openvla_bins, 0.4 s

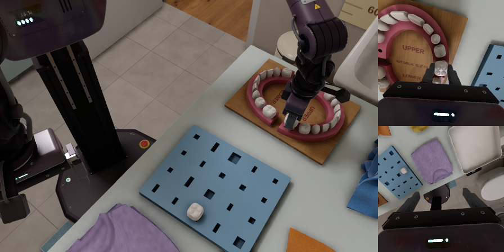R -219 107 536, 2 57 82, -87 41 -27, 110. L 278 -18 942, 1 57 82, -51 71 -48, 32. Base. Camera 831, -1 -57 -82

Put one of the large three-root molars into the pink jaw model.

128 128 128 128 128 128 255 128 135 138 128 128 128 1 128 128 128
